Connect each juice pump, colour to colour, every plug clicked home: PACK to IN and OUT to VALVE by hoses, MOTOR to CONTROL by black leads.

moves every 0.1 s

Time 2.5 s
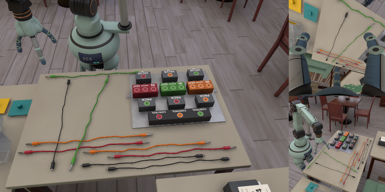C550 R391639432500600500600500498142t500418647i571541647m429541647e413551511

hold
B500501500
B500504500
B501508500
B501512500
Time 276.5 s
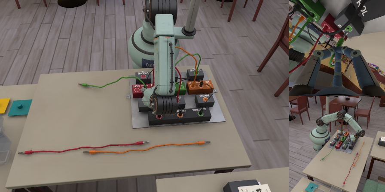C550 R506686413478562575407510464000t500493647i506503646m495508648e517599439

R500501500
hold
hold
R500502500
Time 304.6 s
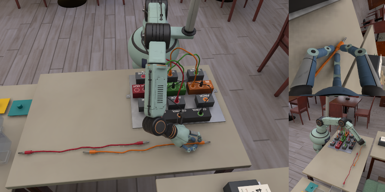C550 R560714367577564507540462417018t500484646i515509647m485510647e513621431

Rt500497501
Rm499499500
Rt500503501i496497500m504496500
R500503499
R500504498t500504501i495497500m505496500
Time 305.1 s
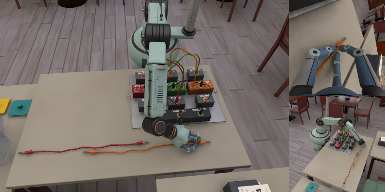C550 R560714367576564507540462417012t500487646i513507647m488507647e513621431

Rt500504501i495497500m505497500
R501504500t500504501i495497500m505497500
Rt500505500i495497500m506496499
R501504499t500506500i495497500m502497499
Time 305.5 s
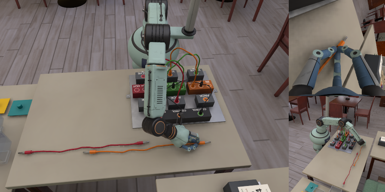C550 R560715367577564507540462417002t500492648i507504647m491507649e513622431

Rt500501499i494497499
Rt500500499i494496499
R501500499t500506497i494496496m507493496
R501496500t500510496i491495494m511492494
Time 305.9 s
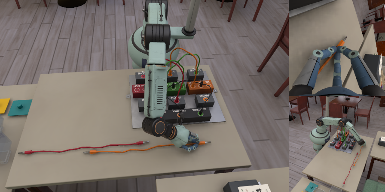C550 R560714366577564507540462417001t500492648i505503648m491507648e513622431

R501492500i491495494
R500488500
R500483500
R500482500
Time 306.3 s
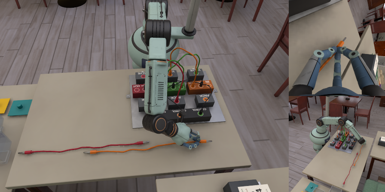C550 R560708366576564507540461417000t500493648i504503647m491508648e513618432

R500488500
hold
hold
hold
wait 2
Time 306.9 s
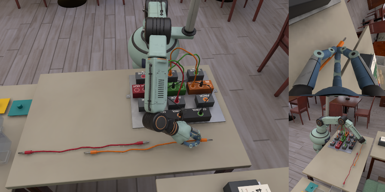C550 R560706366576564507540462417000t500493648i504503647m491508648e513615432

hold
hold
hold
hold
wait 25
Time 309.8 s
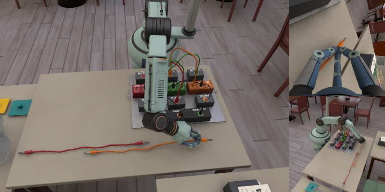C550 R560706366576564507540462417000t500493648i504503647m491508649e513615432

hold
hold
hold
hold
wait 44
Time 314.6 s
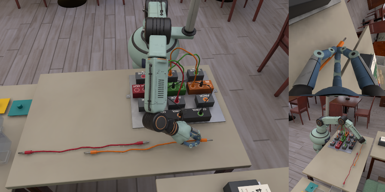C550 R560706366576564507540462417000t500493648i504503647m491508649e513615432

hold
hold
hold
hold
R516491505500500506500
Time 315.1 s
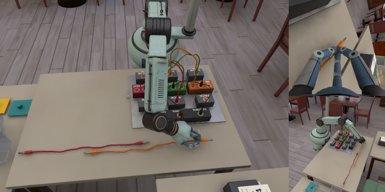C550 R560706367576565507540462417000t500493648i504503647m491508649e513615432

R532481509499499511500
R542474511498499515500
R545475513499500518500
R547475513498500519500
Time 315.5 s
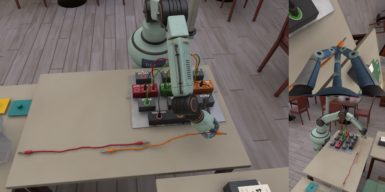C550 R578696372558581506549471418000t500493648i504503647m491508649e526600439

R547477513498500518500
R548477513499500518500
R549478513499500518500
R548479514498499518500
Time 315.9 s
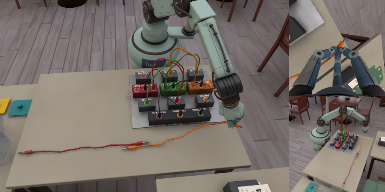C550 R599687378534594504556483419000t500493648i504503647m491508649e542593447

R547478515498499519500
R541473518498500519500
R530469522498500518500
R506469527499500518500
